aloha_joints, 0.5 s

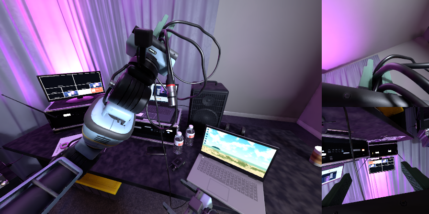R joints 15 14 -32 120 -137 43 145, 399 31 195, 51 82 -25, -86 50 -10, 99. L joints 81 19 -36 122 -21 -47 12, 488 94 760, 66 -25 71, 22 -84 -50, 11. Torso joints 491. Head 14 26. Camera 138 23 696, 87 22 -44, 25 -97 0
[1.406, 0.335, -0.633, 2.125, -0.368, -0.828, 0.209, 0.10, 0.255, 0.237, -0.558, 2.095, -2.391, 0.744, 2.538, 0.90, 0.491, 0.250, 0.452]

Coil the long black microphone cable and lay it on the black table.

[1.406, 0.337, -0.633, 2.125, -0.363, -0.829, 0.209, 0.00, 0.317, 0.028, -0.497, 2.002, -2.615, 0.900, 2.598, 0.71, 0.491, 0.251, 0.455]
